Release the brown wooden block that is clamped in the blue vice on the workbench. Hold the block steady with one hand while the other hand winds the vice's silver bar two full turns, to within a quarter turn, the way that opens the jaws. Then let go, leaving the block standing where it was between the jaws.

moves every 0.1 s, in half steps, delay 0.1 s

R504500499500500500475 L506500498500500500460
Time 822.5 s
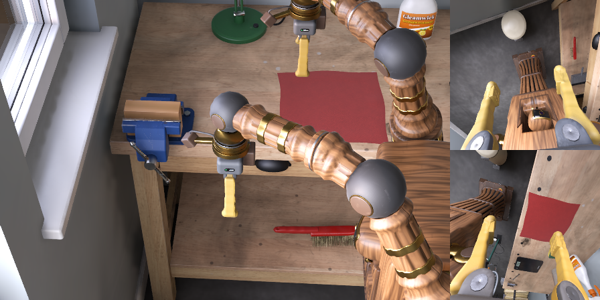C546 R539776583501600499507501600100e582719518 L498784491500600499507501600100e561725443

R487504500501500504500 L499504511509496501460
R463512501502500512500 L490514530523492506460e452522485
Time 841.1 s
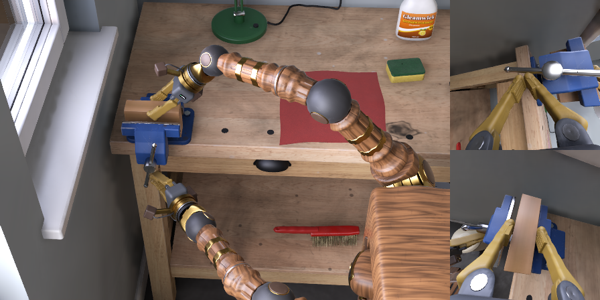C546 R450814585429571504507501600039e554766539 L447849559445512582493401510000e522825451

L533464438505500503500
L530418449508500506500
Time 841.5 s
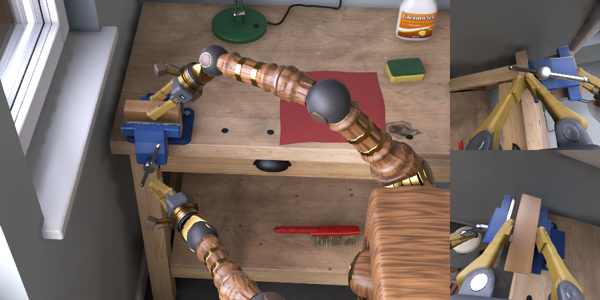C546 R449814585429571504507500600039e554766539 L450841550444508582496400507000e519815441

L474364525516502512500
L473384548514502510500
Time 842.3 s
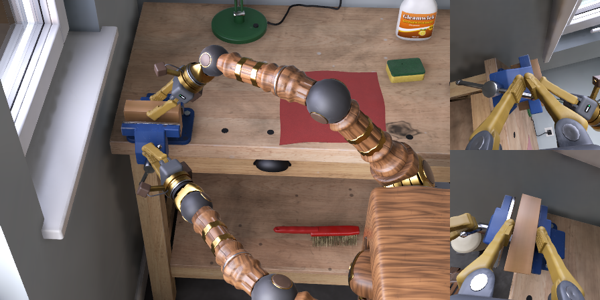C546 R449814585430571504507500600039e554766539 L449823559444498583501400499000e523812449

L595598504488500489500e496502495
L565622507486502488500
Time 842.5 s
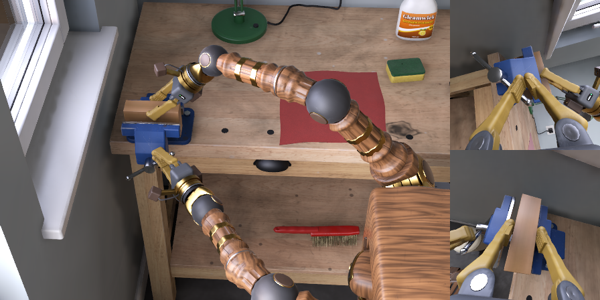C546 R449814585429571504507500600039e554766539 L455828558443501582500400502000e523808447

L530632510484502488500
L504606505486502490500
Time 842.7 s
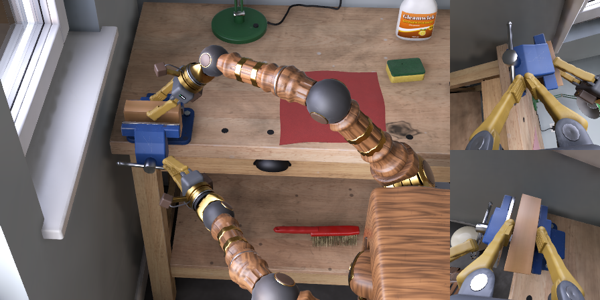C546 R450814585429571504507500600039e554766539 L459837559443506582497400505000e522810448

hold
hold
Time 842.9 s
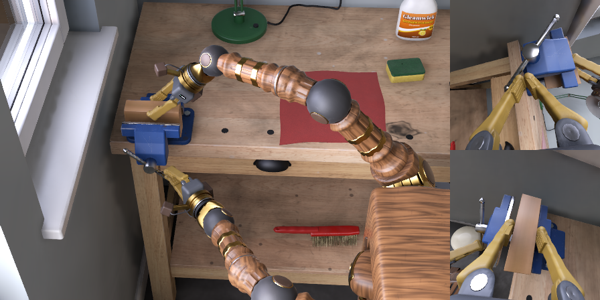C546 R449814585429571504507500600039e554766539 L458845559444511582494401509000e522814449

hold
L506500498
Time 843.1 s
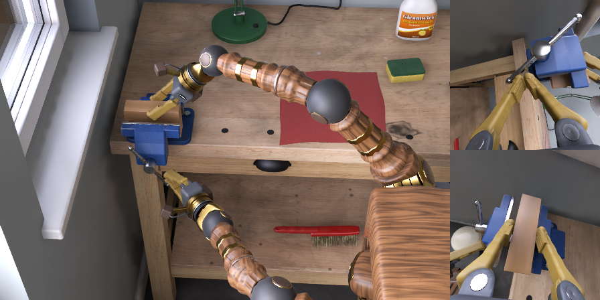C546 R449814585429571504507500600039e554766539 L458847559444511582494401509000e522815449

hold
R504498501500500500527
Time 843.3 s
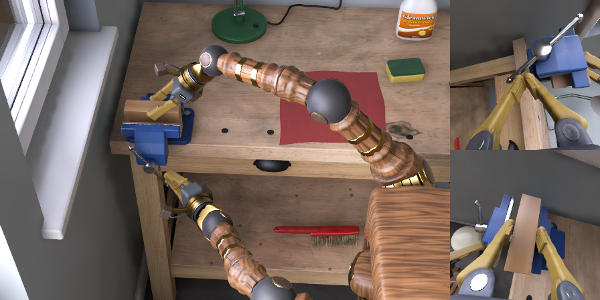C546 R449814585429571504507500600039e554766539 L458847559444511582494401509000e522815449

hold
hold
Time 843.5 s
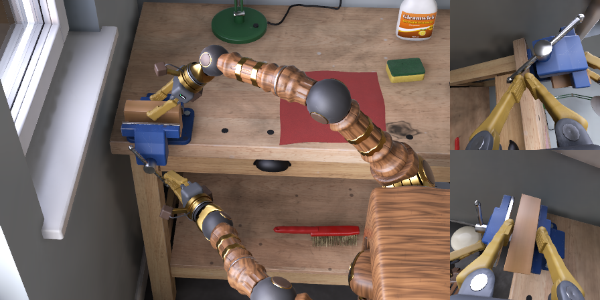C546 R450814585429571504507500600056e554766539 L458847559444511582494401510000e522815449

hold
R506498500500500500519
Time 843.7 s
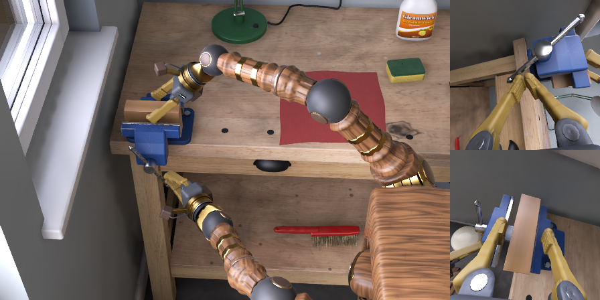C546 R449814585430571504507500600066e554766539 L458847559444512582493401510000e522815449

R514480498 L513494479
R527458498501500502524e486510496 L521492454501500502540
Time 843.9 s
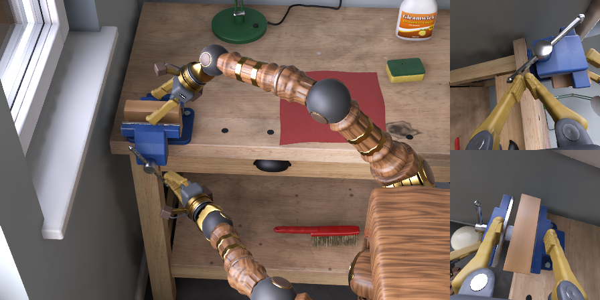C546 R450813585430571504507501600085e554766539 L458847559444512582493401510000e522814448

R546428494 L537488422501500502540
R569408492 L553488400500500500540
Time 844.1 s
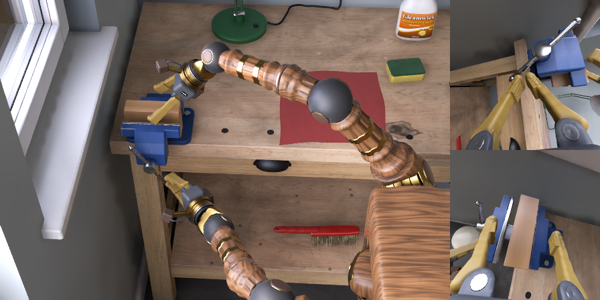C546 R452809585429570504507500600100e556765537 L460847554444511582494401510020e520812443

R586400493 L562490387500500500540
R594400492 L567494385500500500540
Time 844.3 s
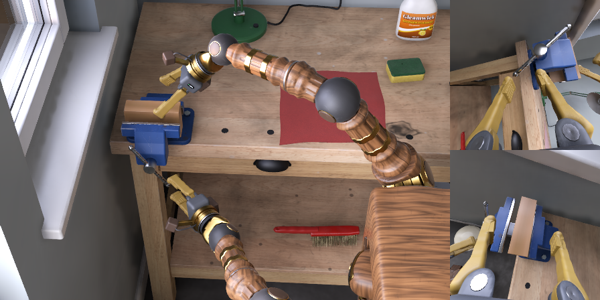C546 R458801585429570505507500600100e561761535 L464846545444511582494401510060e520807435

R575424494 L554496410500500500540
R547454496 L536496445
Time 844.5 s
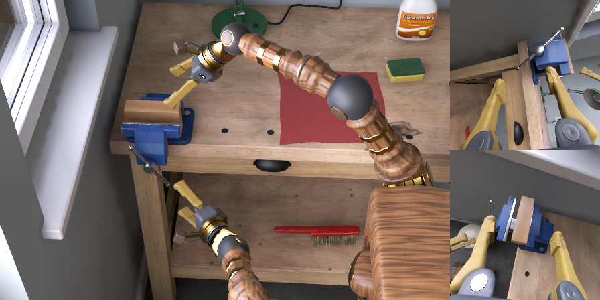C546 R465794584429570505507500600100e567758533 L469846537444511582494401510093e519804426

R522482497499500498500
hold
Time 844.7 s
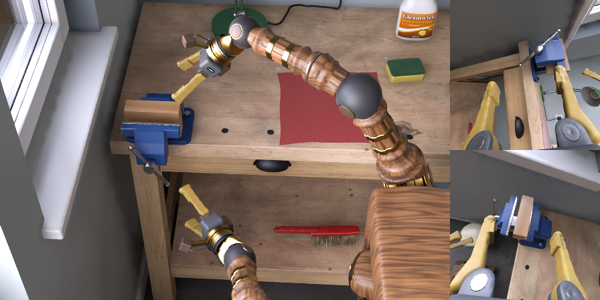C546 R467792584429570505507500600100e568757533 L471846534444511582494401510100e519803424

hold
hold
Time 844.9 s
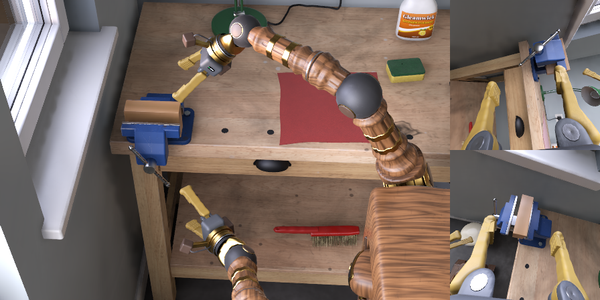C546 R467792584429571505507500600100e568757533 L471846534444511582494401510100e519803424

hold
hold
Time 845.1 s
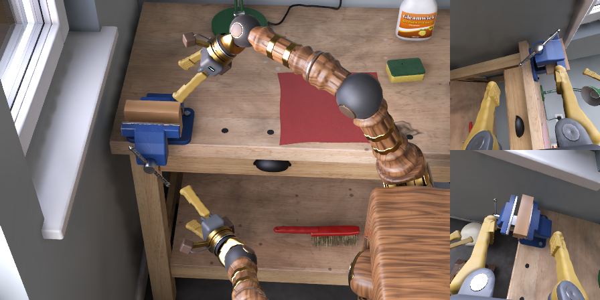C546 R467792584429571505507500600100e568757533 L471846534444512582494401510100e519803424

L502498501
L501498502
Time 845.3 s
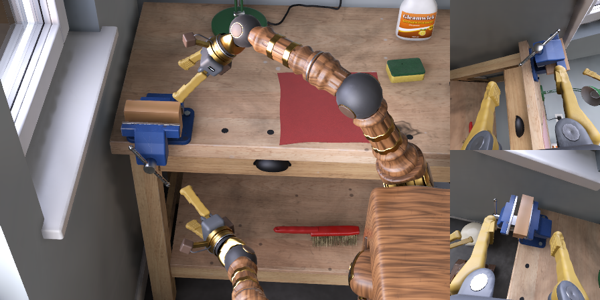C546 R467792584429571505507500600100e568757533 L471846534444511582494401510100e519803424

hold
L501498502
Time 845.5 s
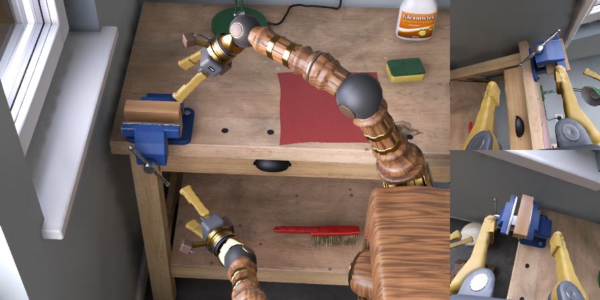C546 R467792584429571505507500600100e568757533 L470846534444512582494401510100e519803424

hold
hold
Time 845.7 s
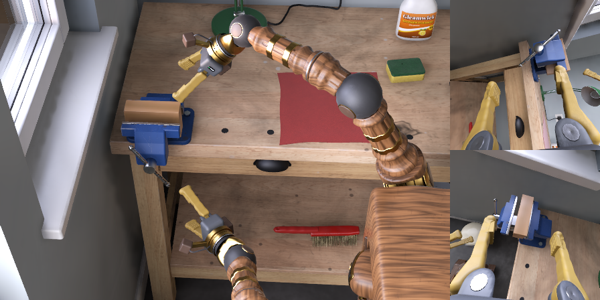C546 R467792584429571505507500600100e568757533 L470846534444511582494401510100e519803424

hold
hold
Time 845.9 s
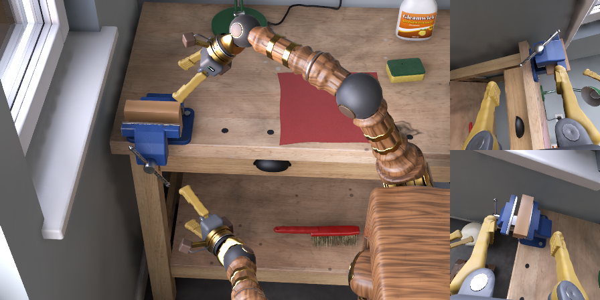C546 R467792584429571505507500600100e568757533 L470846534444511582494401510100e519803424

hold
hold
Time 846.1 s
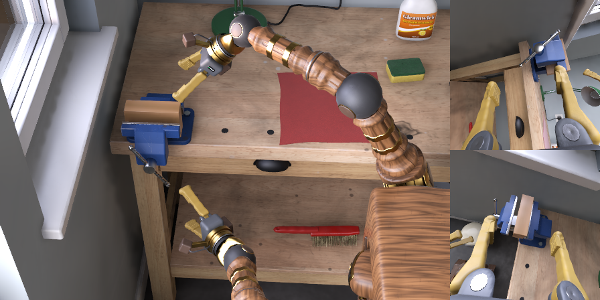C546 R467792584429571505507500600100e568757533 L470846534444512582494401510100e519803424

hold
hold
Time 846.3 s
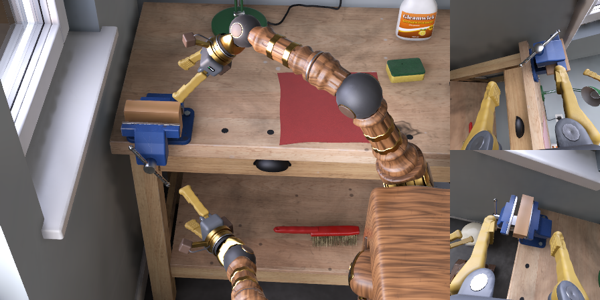C546 R467792584429571505507500600100e568757533 L470846534444512582494401510100e519803424

hold
hold
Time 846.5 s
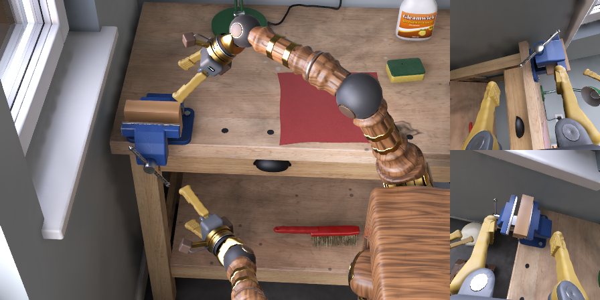C546 R467792584429571505507500600100e568757533 L470846534444512582494401510100e519803424

hold
hold
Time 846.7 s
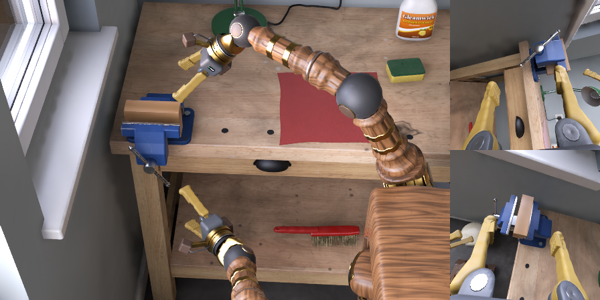C546 R467792584429571505507500600100e568757533 L470846534444512582494401510100e519803424

hold
hold
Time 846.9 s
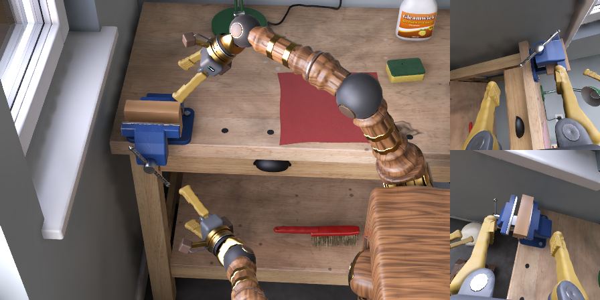C546 R467792584429571505507500600100e568757533 L470846534444512582494401510100e519803424

hold
hold
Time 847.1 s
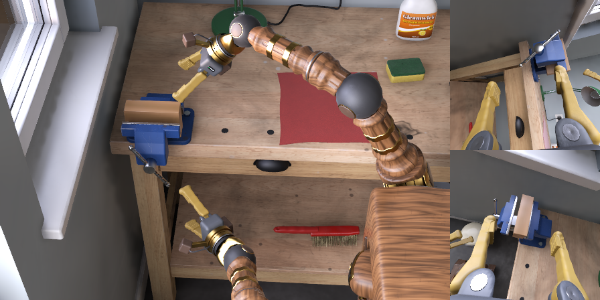C546 R467792584429571505507500600100e568757533 L470846534444512582494401510100e519803424

done
